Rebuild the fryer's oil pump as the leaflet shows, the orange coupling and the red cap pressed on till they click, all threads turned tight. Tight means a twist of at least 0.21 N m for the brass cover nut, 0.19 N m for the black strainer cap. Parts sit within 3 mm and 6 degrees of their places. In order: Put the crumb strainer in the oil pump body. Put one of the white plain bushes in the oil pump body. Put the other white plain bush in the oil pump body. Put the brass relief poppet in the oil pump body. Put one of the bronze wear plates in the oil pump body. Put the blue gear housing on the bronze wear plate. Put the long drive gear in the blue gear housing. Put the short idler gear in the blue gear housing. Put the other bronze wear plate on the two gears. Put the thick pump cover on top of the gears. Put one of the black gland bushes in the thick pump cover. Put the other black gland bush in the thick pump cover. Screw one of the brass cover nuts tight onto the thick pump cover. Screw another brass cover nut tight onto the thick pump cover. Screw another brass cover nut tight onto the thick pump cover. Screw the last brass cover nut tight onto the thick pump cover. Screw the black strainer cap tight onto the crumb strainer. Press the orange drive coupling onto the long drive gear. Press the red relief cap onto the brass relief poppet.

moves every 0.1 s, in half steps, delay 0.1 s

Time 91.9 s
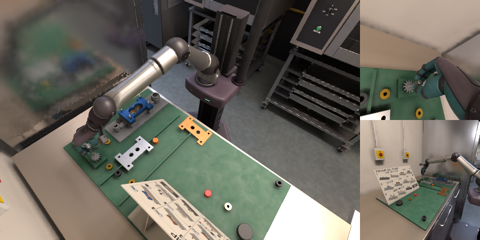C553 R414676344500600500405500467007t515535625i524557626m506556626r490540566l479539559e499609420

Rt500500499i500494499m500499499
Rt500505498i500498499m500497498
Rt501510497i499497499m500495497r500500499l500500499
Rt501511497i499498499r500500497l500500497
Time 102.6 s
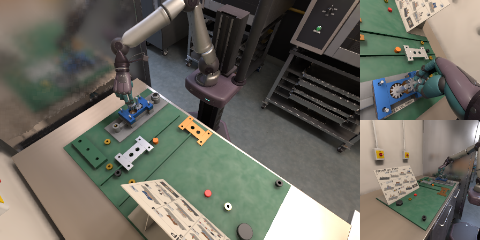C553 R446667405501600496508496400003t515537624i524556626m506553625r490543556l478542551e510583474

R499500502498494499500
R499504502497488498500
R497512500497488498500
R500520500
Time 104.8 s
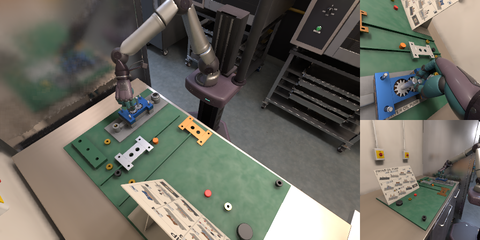C553 R445678405503600495514495401003t515537624i524556625m507553626r490543556l478542551e503586474

R502496501t501500500i500499500m500499500
R502494501t500498500i500502500m500502500
R502492501t500496500i500504500m500505500
R502482501t499490499i500510499m500515499r500499502l500499501
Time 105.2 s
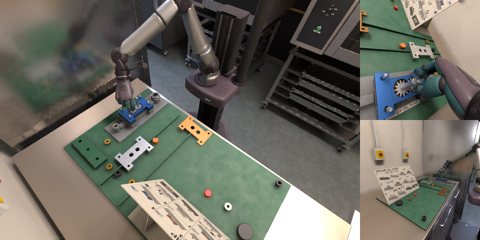C553 R445677405503600495514495401008t516534624i524558626m507555626r490543556l478542551e503586474

R502470501i499510499r500496504l501498505
R502462501t500495500i499506500m500508500r500499505l500499503
R502460501m500501500r500499503l501498505
R503470502r500501505l501499504
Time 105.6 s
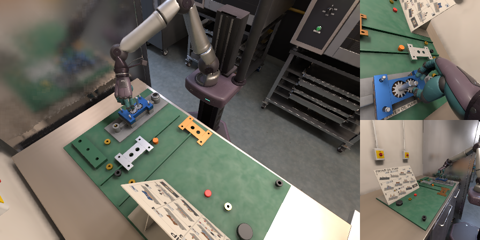C553 R445672405502600495514495401026t515526624i524567625m507567626r490541560l478540555e505585474

Rt500501500
Rl500500502
Rr500500502l500500502
hold
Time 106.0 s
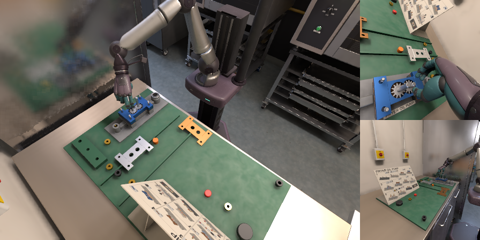C553 R445670405503600495514495401025t515527624i523567625m507567625r490541565l479539560e506584474

Rr500499501
Rt500499501i500502501m500499500
Rt500491502i499511503m499491494
Rt500477502i497525502m498481478
Rt500467499i493532498m499480462
Rt500470497i493527496m502486462
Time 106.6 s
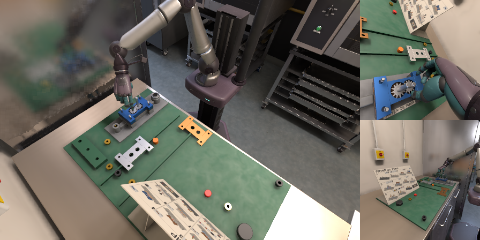C553 R445670405503600495514495401048t515506627i520591628m505548603r490540566l479539560e506584474

Ri495515496m501496473
hold
Rm500500494
hold
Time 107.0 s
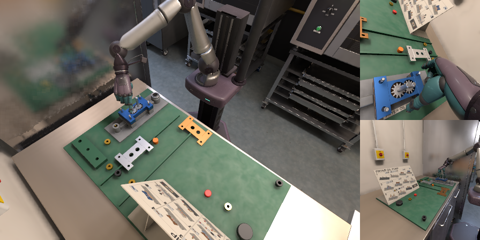C553 R445670405503600495514495401070t515488623i516604624m506543575r490540566l479539560e506584474

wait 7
R506474499t500504501i499498501
R517452498t500516501i499488501
R551436489
R590438478t500512500i500488500
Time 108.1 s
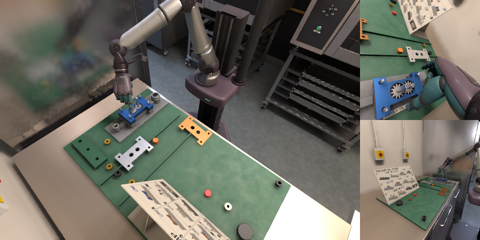C553 R447666404502600495514495401057t515498625i515596626m506543575r490540566l479539560e511582474

R627462469t500511500i500490500
R648490465501502498500t500507500i500489500
R658518462501520488500t500506500i500491500r500500501
R656536461500540480500t500504500i500496500
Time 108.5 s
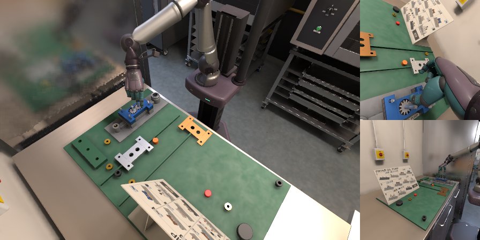C553 R466660399503600495513495401037t515510624i515582626m506543575r490540566l479539560e529577473

R654548464501558473500i500498500
R651558467499564469500t500503500
R648564467496568466500i500496500m500500499r500500499l500500499
R646570468493568467500t500506499i501491499m500500497r500500497l500500498
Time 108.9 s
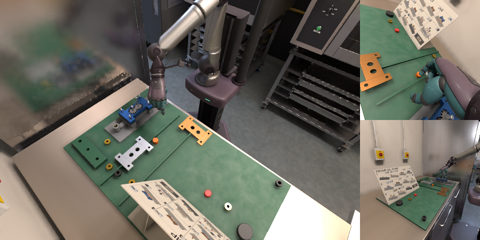C553 R492668393516598493482495402032t515514624i515579626m506543574r490540566l479539560e547576473

R640572471492568468500t500501500i501500500m500501500r499500500l500499500
R631574474489564471500i500503500m500500501r500500501l500500501
R607568481490554477500
R580558491491540483500
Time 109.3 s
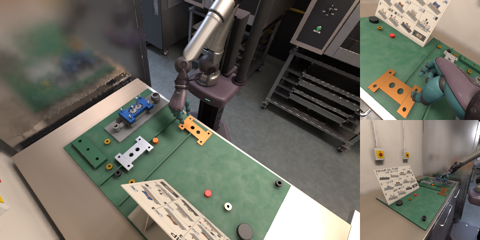C553 R515679387528594479447497415030t515516624i515577625m506543574r490540566l478539560e556577475

R547540498496524489500
hold
hold
hold
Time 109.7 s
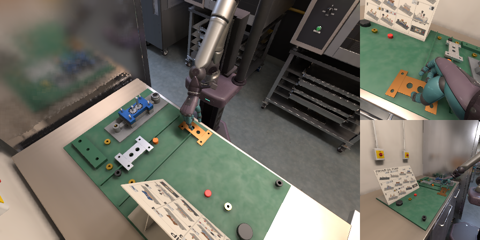C553 R523686386530592473436498423030t515515624i515578625m506543574r490540566l478539560e554577476

hold
hold
R499512502500502497500
R496524502501502496500
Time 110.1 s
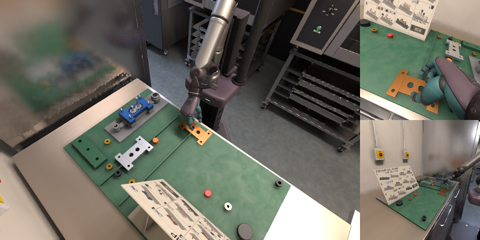C553 R523686386530591473436498423030t515515624i515578625m506543574r490540566l478539560e553577476

R496534502
R496534502
R499530502
R498522503
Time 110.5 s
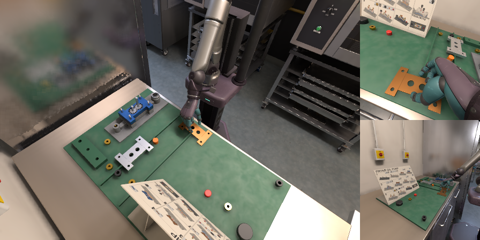C553 R523691386532591473435500424030t515515624i515578625m506543574r490540566l478539560e543576472

R499516502
R499510502
R500506503
hold
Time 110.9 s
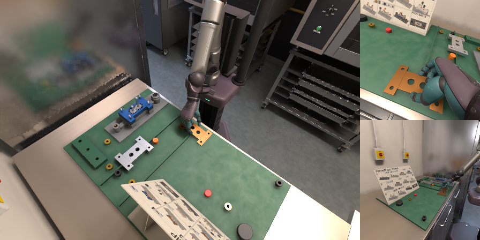C553 R523694386531591473435500424031t515515624i515578625m506543574r490540566l478539560e539576471

hold
hold
hold
R499498502i500495500
R499494502
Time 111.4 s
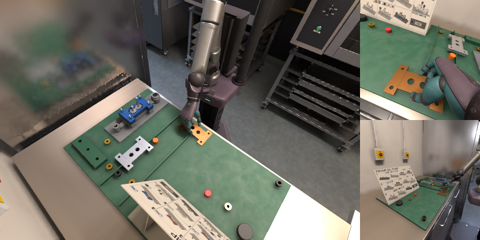C553 R523694386531591473435500424031t515515624i515579625m506543574r490540566l478539560e539576471

hold
R500496503i500495500
Rt500508499i500493499
Rt502525495i503476494m500500497r500500497l501500498
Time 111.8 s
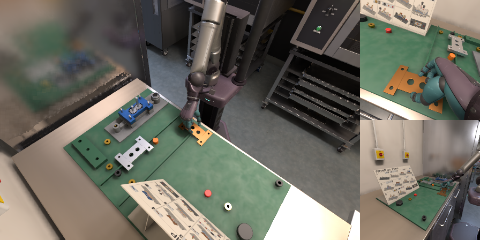C553 R523693386531591473435500424029t515515624i515575626m506543574r490540566l478539560e540576471

Rt503539487i505462485l501500497
Rt504542484i506459482m500500497r500500497
Rt504542484m500500497r500500497l501500497
Ri504459481m500500497r500500497
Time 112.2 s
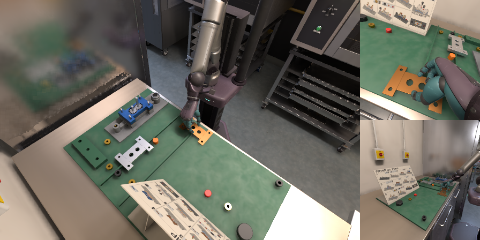C553 R523693386531591473435500424024t515519624i517573626m506543571r490540563l479539557e540576471

Rm500500497r500500497l500500498
Rm500500497r500500497l500500498
hold
Rm500500497r500501497l500501498
hold
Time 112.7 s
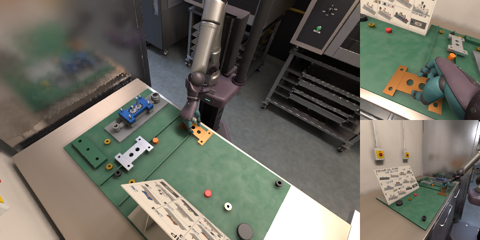C553 R523693386532591473435500424024t515519624i516573626m506543566r491541558l479540553e540576471

hold
R498498503m500501498r499501499l500501498
hold
hold
Rm500501499r500501499l500501499
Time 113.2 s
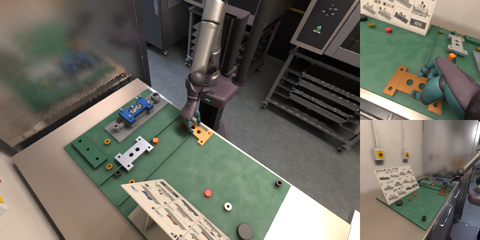C553 R523693386532591473435500424025t515519624i516573626m506545563r490542556l478542551e540576471

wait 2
R496486499498502499500
R493474500
R486462499498510499500
R470458500498526499500
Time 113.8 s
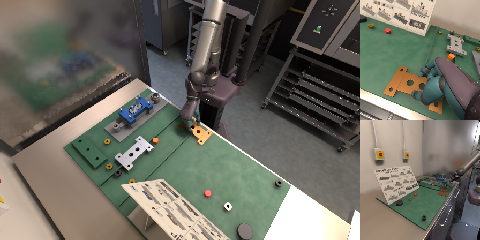C553 R522691386532591472434500425025t514519624i516573626m506545563r490542556l478542551e545576473

R460460500497538498500
R462468501497538498500
R470476500497530498500
R476480499497522500500e503500510
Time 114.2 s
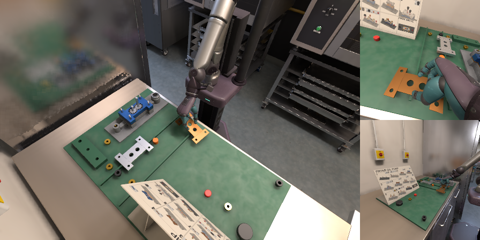C553 R517685385527590466422500437025t513519624i516573626m506545563r490542556l478542551e553577476

R478484499497518500500e487498513
R479488501498518499500e476498515
R480490503498518499500e477500513
R482492504500518497500e486500509
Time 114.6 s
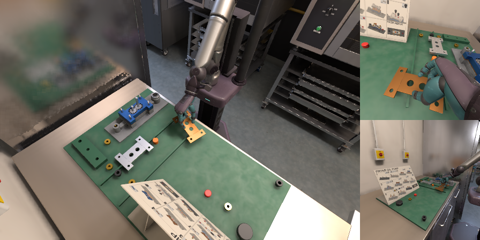C553 R513683385523590462416499446025t513519624i516573626m506545563r490542556l478542551e551576478

R478488503498520499500e495502506
R462478504497536498500
R444470505496552499500
R431464508494564498500
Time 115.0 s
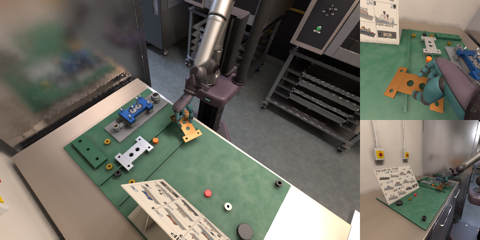C553 R508681385518589458409500460025t513519624i516573626m506545563r490542556l478542551e550576479

R427462510494568498500
R426460511493570500500
R427460512493570500500
R426460514494570501500
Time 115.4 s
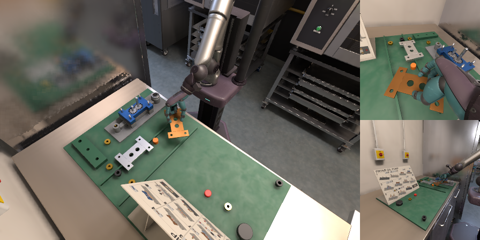C553 R496675385502587451400500496025t513519624i516573626m506545563r490542556l478542551e549576477

R427460517493570502500
R426460521493570502500
R426460524493570502500
R424460527495570504500
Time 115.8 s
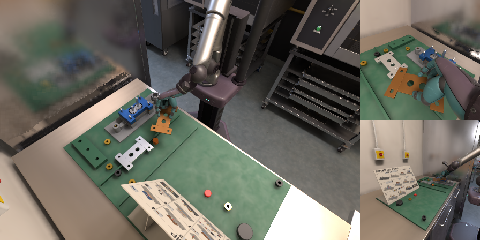C553 R483669388482586451406500535025t513519624i516573626m506545563r490542556l478542551e544576473

R419458534495566504500
R404452547498546503500
R389446563498526503500
R385448581
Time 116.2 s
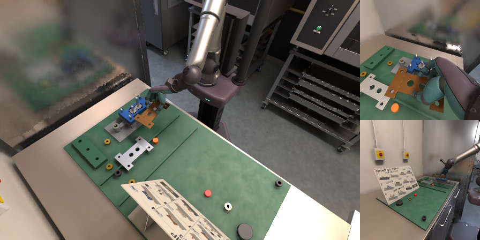C553 R468662393466584458422500563025t512519624i516573626m506545563r490542556l478542551e540576469

R393456590
R418480581
R443498565
R470508540
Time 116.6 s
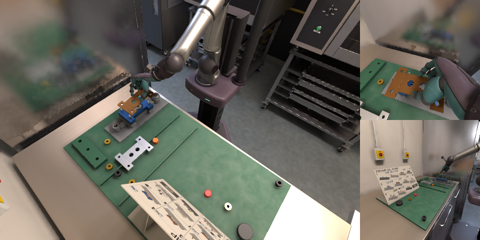C553 R452657406464584459424500565025t512519624i517573626m506545563r490542556l478542551e543576472

R487504520500500500500
R498500509
R501498506
hold
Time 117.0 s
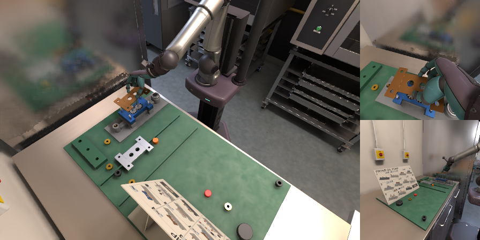C553 R449658409464584459424500565025t512519624i517573626m506545563r490542556l478542551e543576472

hold
hold
R500502503496504502500
R502508504492506504500
R503512502489508504500
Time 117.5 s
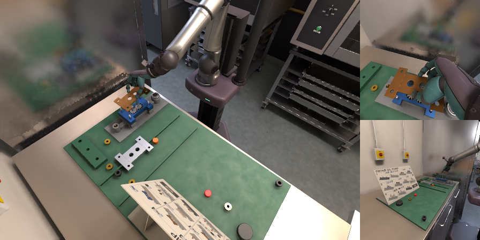C553 R449659409463583458425500566025t512519624i517573626m506545563r490542556l478542551e543576472

R505516504488510506500
R503524502490508503500
R502534504
R500540503
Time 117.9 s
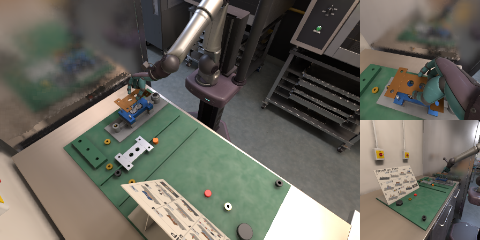C553 R449662409460580455428502569025t512519624i517573626m506545563r490542556l478542551e541576471

R500542503
R503530502
hold
hold
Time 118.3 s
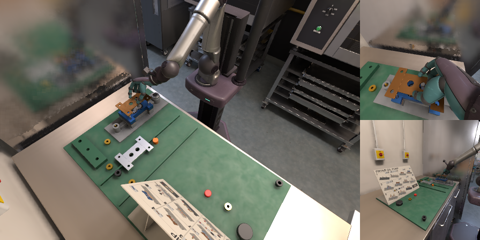C553 R449668409460580455428503570025t512519624i517573626m506545563r490542556l478542551e538576469

R500500503
R500498503
hold
R502500504497500500500
R502504507494498501500
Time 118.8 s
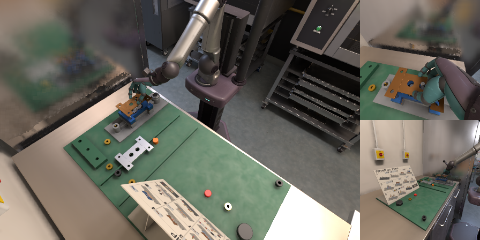C553 R449669409460580455428503569025t512519624i517573626m506545563r490542556l478542551e538576469

R502510507492498501500
R501514506
R502516504
R502518504
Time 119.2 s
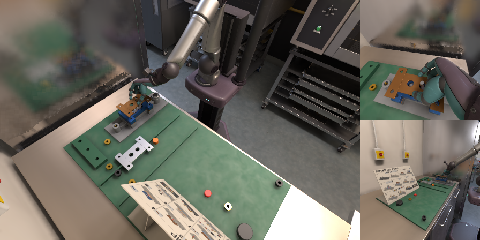C553 R449671410460578452428505569025t512519624i517573626m506545563r490542556l478542551e538576469

R502518501501500498500
R500518500502500497500
R500516500506500495500
R499516502509500492500
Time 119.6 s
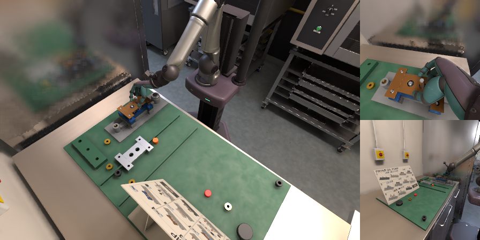C553 R449674410461579453428505569025t512519624i517573626m506545563r490542556l478542551e535576467

R499516502509500492500
R499518502509500492500
R500516500508500493500
R500512500
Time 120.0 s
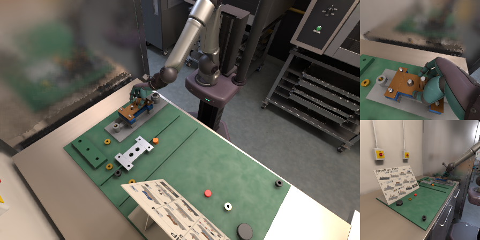C553 R449678410465583457428505569025t512519624i517573626m506545563r490542556l478542551e532577465

R502508501
hold
hold
hold
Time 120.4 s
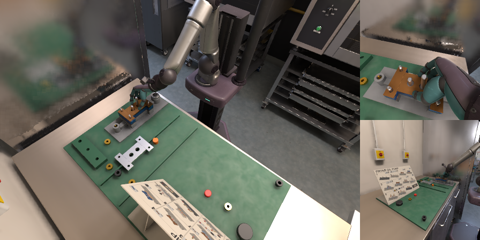C553 R449679410465584458428504569025t512519624i517573626m506545563r490542556l478542551e531577464

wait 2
R500496503
R500498503t506538486i504463484m500500501r500501501l500500501
R500496503t504521495i501479494m500499505r500499504l501499503
Rt503501499i499500499m500501507r500498508l501497507
R500494503t503494500i499508500m500499509r500499506l501498507
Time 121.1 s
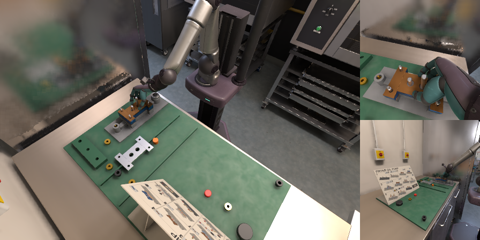C553 R449679410465584458428504569025t512519624i516573625m506544566r490542558l478541553e531577464

R500480503t503493500i499509500m500499507r500499503l500499505
R500460503r500500502
R502428501i499502500r500500502l500500501
R502396501t500499500m500500501r500500502
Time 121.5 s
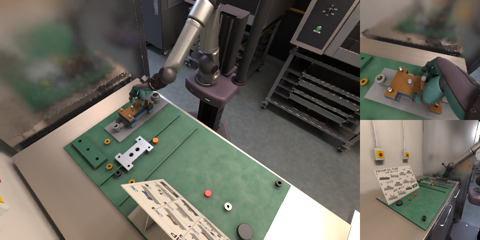C553 R449675410465584458428504569035t515513624i515582625m506544574r490541564l478539559e534577466

R502384501i500499500r500500502
R502392504
R500420503
R502454501
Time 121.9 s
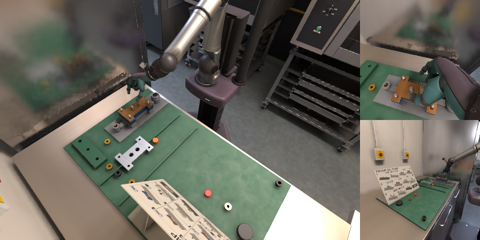C553 R449658410465584458428504569035t515512624i515581625m506544574r490541566l479539559e543576472

R500478500
hold
hold
hold
